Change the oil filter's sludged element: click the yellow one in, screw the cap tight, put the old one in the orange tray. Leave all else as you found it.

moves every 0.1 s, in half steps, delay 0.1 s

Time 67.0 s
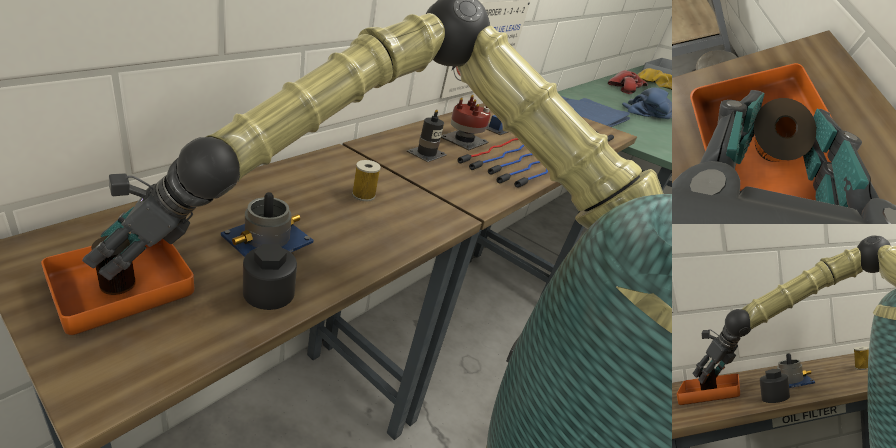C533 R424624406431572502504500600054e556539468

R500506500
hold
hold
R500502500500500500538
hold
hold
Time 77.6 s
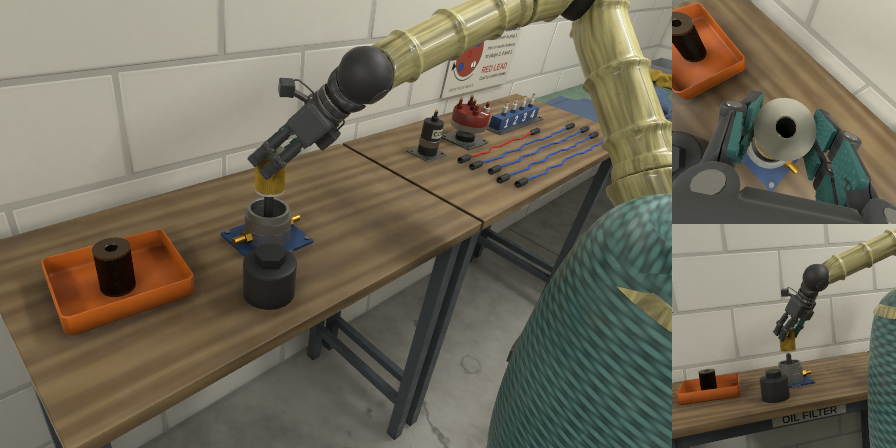C533 R481597449438576519530500595054e619519493

R498516499
R500522500
R500528500
R500536500
R500542500
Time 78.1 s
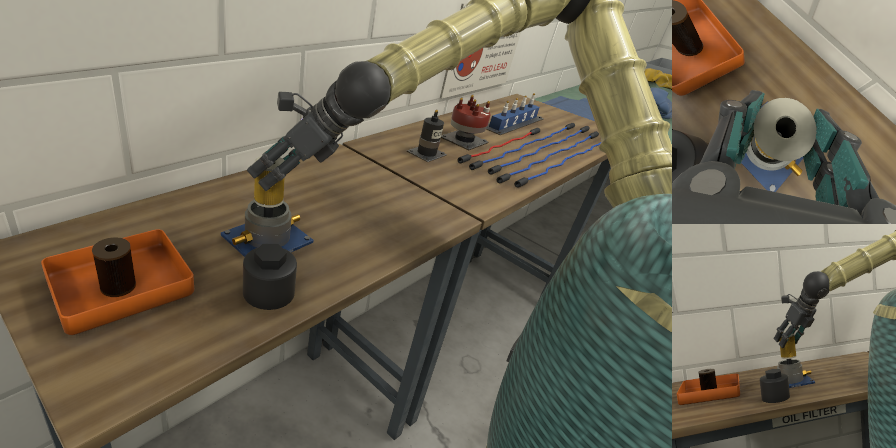C533 R481605450438576519530500595054e616521494

R501544498
R501542498
R501536498
R500526500
R500518500
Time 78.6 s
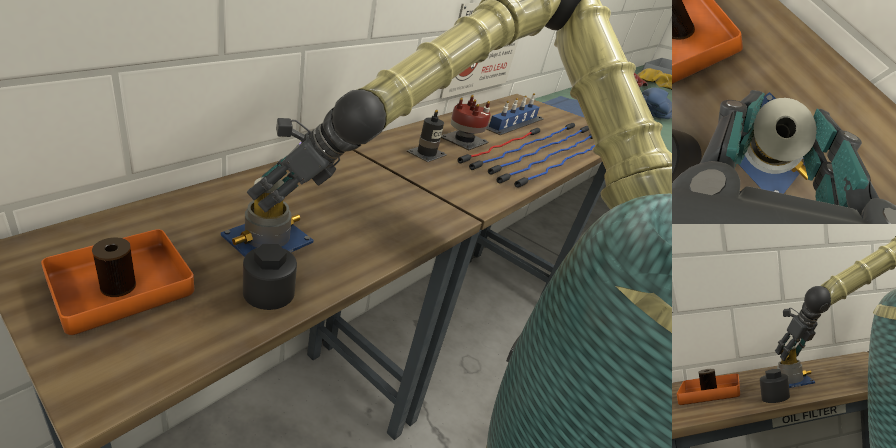C533 R481615450438576520530500595054e612524496

R501514498
R499514497
R498518499
R498522499
R500524500
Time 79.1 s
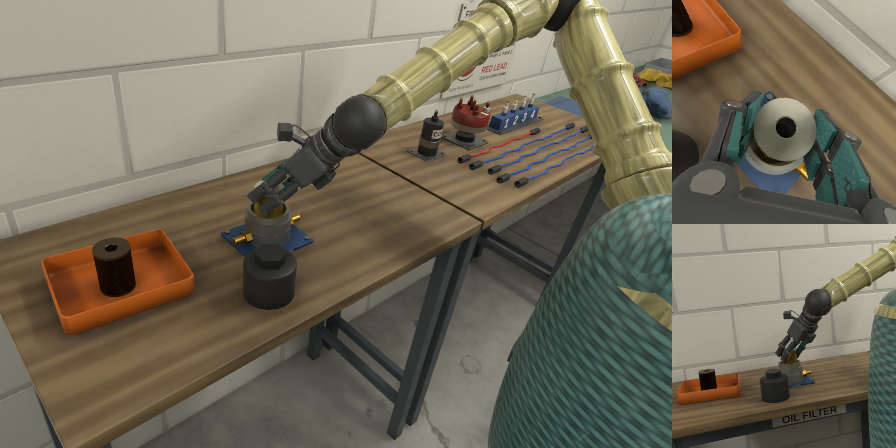C533 R481616450437575520530500595054e611525496

hold
hold
R500514500
R500506500
R500502500
R500498500
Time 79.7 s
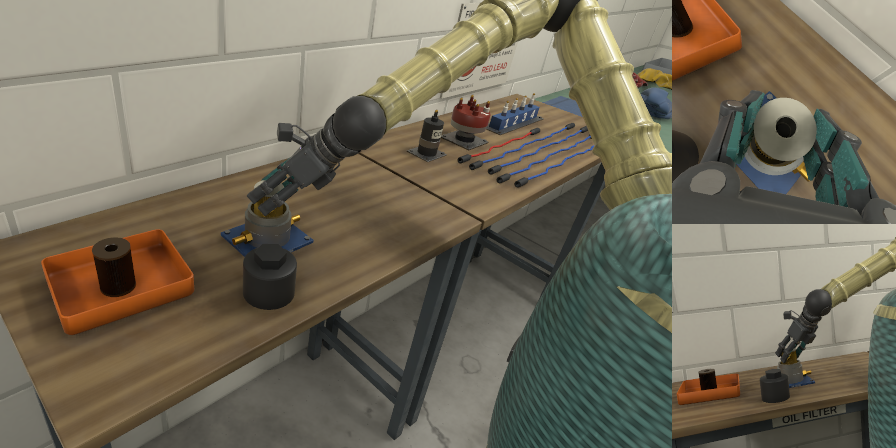C533 R481616450437575520530500595054e612525496

hold
hold
R498498499499498497540
R498498499499498497540
R501498498500500500540
R501498498500500500540
